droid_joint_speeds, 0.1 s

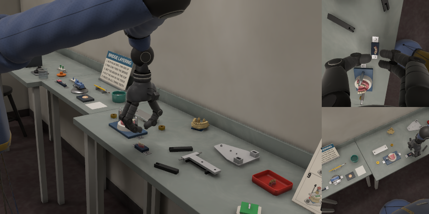R joints 124 50 -125 132 -71 10 -16, 577 -278 901, 1 -1 -100, -100 -5 -1, 18, tips 0 -21 159, 15 19 161, -15 19 160. Torso joints 587. Camera -22 -1300 1413, 52 78 -34, 84 -54 4

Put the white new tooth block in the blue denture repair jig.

[-0.07, -0.02, -0.01, -0.01, 0.03, -0.07, -0.02, 0.88, 0.000, 0.000, 0.000, 0.000, 0.000, 0.000, 0.000, 0.000, 0.000, -0.001]
